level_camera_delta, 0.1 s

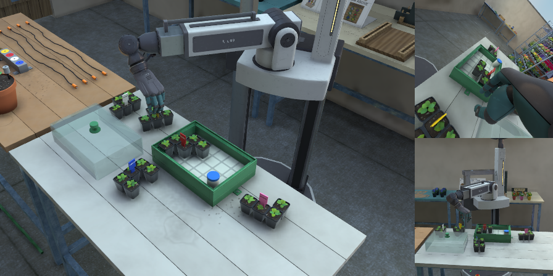R -164 862 1209, 0 100 0, 69 0 -72, 28, tips 15 26 122, 21 69 124, 4 69 123, -12 69 119, -28 72 108. Base. Camera 1852, 1 64 77, 100 -2 0

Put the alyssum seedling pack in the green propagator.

R500500500t500501500i500500499m500500500r500501500l500500500 B480454500
